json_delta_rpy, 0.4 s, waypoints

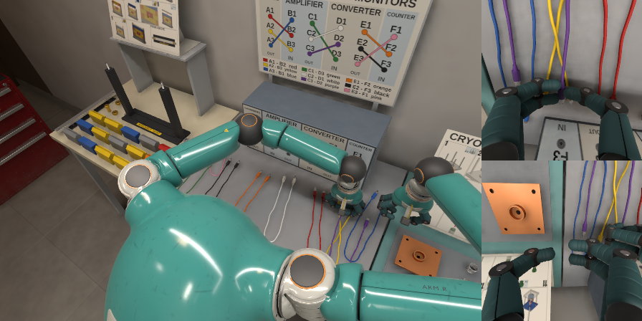R 452 -345 112, 11 5 -99, -7 100 5, 18, tips 0 -18 129, 12 17 130, -12 17 130. L 453 -198 31, 12 -2 -99, -13 99 -3, 4, tips 0 11 130, 12 -9 130, -12 -11 131. Base. Camera -114 -277 868, 51 44 -74, 56 -82 -10

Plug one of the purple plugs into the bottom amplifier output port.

{"right": {"position": {"x": 0.1, "y": 0.1, "z": 0.3}, "grip": 0.15, "thumb": {"thumb_x": 0.0, "thumb_y": -0.1, "thumb_z": 0.0}, "index": {"index_x": 0.0, "index_y": 0.4, "index_z": 0.1}, "middle": {"middle_x": 0.0, "middle_y": 0.4, "middle_z": 0.1}}, "left": {"position": {"x": 0.1, "y": 0.2, "z": 9.8}, "rotation": {"roll": 0.1, "pitch": 0.1, "yaw": 0.0}, "grip": 0.00, "thumb": {"thumb_x": 0.0, "thumb_y": -13.8, "thumb_z": -9.5}, "index": {"index_x": 0.0, "index_y": 9.9, "index_z": -5.4}, "middle": {"middle_x": 0.0, "middle_y": 11.3, "middle_z": -6.6}}}
